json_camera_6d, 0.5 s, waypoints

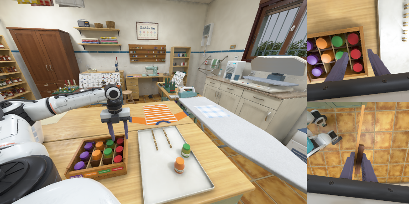R 402 274 -6, 0 91 41, 100 -1 1, 19. L -179 190 552, 0 91 42, 98 -8 18, 57. Base. Head 46 25. Camera 543, 0 -91 -42
{"right": {"position": [0.402, 0.274, -0.006], "rotation": [-0.017, -0.413, 0.911, 1.000, -0.011, 0.013], "gripper": 0.019}, "left": {"position": [-0.179, 0.190, 0.552], "rotation": [-0.202, -0.413, 0.888, 0.979, -0.081, 0.185], "gripper": 0.057}, "base": [0.000, 0.000, 0.000], "head": [0.798, 0.429]}

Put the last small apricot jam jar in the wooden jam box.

{"right": {"position": [0.402, 0.274, -0.006], "rotation": [-0.017, -0.413, 0.910, 1.000, -0.011, 0.014], "gripper": 0.000}, "left": {"position": [0.012, 0.225, 0.510], "rotation": [-0.202, -0.409, 0.890, 0.979, -0.084, 0.183], "gripper": 0.057}, "base": [0.000, 0.000, 0.000], "head": [0.795, 0.430]}
